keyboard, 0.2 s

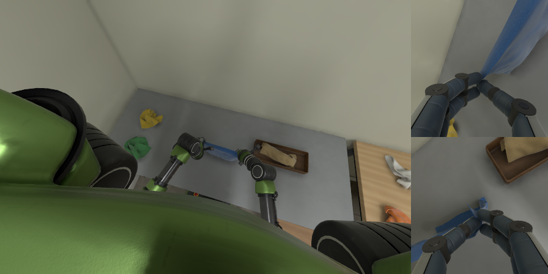R 207 798 251, 12 91 39, 74 18 -64, 0, tips 0 -7 147, 12 5 148, -12 7 147. L -18 798 322, 20 75 63, 11 62 -77, 0, tips 0 6 146, 12 -6 147, -12 -5 147. Base. Head 18 66. Camera 1823, 0 91 41, 100 0 0

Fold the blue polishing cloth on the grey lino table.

R> a4 f11 s14 k2 q1 L> a5 f10 s14 k1
